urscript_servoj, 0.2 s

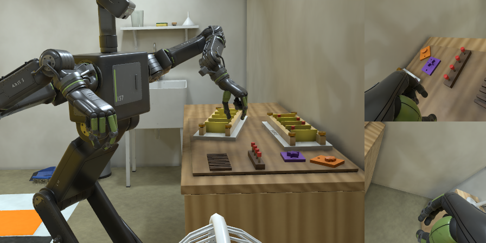R joints 142 104 -116 117 84 -80 10, 371 -456 186, 0 0 -100, 100 9 0, 14, tips 15 32 124, 24 61 126, 7 62 125, -10 40 66, -21 39 60. L joints 126 50 -124 130 64 -66 89, 443 184 142, 1 -1 -100, -100 -6 -1, 21, tips 15 -22 124, 15 -72 126, 6 -43 74, -10 -40 66, -22 -39 60. Torso joints 404. Base. Camera 1052 -1201 445, -51 84 -21, 86 51 -3
servoj([2.4710, 1.8170, -2.0277, 2.0400, 1.4705, -1.3982, 0.1726]) # right
rq_move(218) # right
set_thumb([0.015, 0.032, 0.124]) # right
set_index([0.024, 0.061, 0.126]) # right
set_middle([0.007, 0.062, 0.125]) # right
set_ring([-0.010, 0.040, 0.066]) # right
set_little([-0.021, 0.039, 0.060]) # right
servoj([2.1960, 0.8806, -2.1657, 2.2631, 1.1220, -1.1503, 1.5496]) # left
rq_move(199) # left
set_thumb([0.015, -0.022, 0.124]) # left
set_index([0.015, -0.072, 0.126]) # left
set_middle([0.006, -0.043, 0.074]) # left
set_ring([-0.010, -0.040, 0.066]) # left
set_little([-0.022, -0.039, 0.060]) # left
set_torso([0.404])
set_base([0.000, 0.000, 0.0000])

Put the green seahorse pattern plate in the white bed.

servoj([2.4705, 1.8170, -2.0282, 2.0404, 1.4696, -1.3979, 0.1730]) # right
set_index([0.024, 0.062, 0.126]) # right
servoj([2.1883, 1.0285, -2.1580, 2.2571, 1.1089, -1.2327, 1.4997]) # left
rq_move(198) # left
set_thumb([0.015, -0.021, 0.124]) # left
set_index([0.015, -0.072, 0.125]) # left
set_ring([-0.010, -0.040, 0.065]) # left
set_little([-0.021, -0.039, 0.060]) # left
set_base([0.000, 0.000, -0.0001])
